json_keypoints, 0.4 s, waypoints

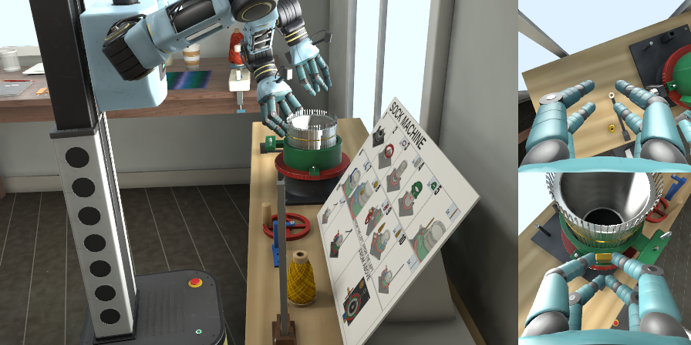R 412 -166 884, 22 -55 -81, -89 -45 6, 15, tips 19 -16 130, 19 14 131, -19 6 130, -19 -5 130. L 536 -14 939, 38 -21 -90, -49 -87 -1, 27, tips 19 22 131, 19 -21 131, -19 -21 131, -19 21 131. Base. Camera 179 -1334 1321, 12 90 -42, 99 -15 -4
{"right": {"points": [384.9, -100.5, 981.0, 427.2, -158.5, 883.3, 396.3, -174.0, 885.3], "thumb": [18.7, -16.4, 130.1], "index": [18.6, 14.4, 130.9], "middle": [-18.6, 6.4, 130.2], "ring": [-18.6, -4.6, 130.5]}, "left": {"points": [490.2, 11.3, 1046.7, 524.7, -34.3, 938.7, 547.6, 6.3, 938.9], "thumb": [18.8, 21.6, 130.7], "index": [18.6, -21.3, 130.9], "middle": [-18.6, -21.3, 130.8], "ring": [-18.6, 21.3, 131.0]}, "base": [0.0, 0.0, 0.000]}

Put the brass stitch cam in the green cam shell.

{"right": {"points": [385.1, -100.3, 980.7, 434.1, -154.9, 882.5, 389.5, -177.2, 885.3], "thumb": [18.7, -25.3, 130.4], "index": [18.6, 22.8, 131.1], "middle": [-18.6, 18.5, 130.6], "ring": [-18.6, -17.7, 130.9]}, "left": {"points": [490.4, 10.9, 1046.7, 524.7, -34.8, 938.6, 547.9, 6.1, 938.9], "thumb": [18.8, 21.8, 130.8], "index": [18.6, -21.1, 130.7], "middle": [-18.6, -21.8, 130.7], "ring": [-18.6, 22.0, 130.3]}, "base": [0.0, -0.1, 0.000]}
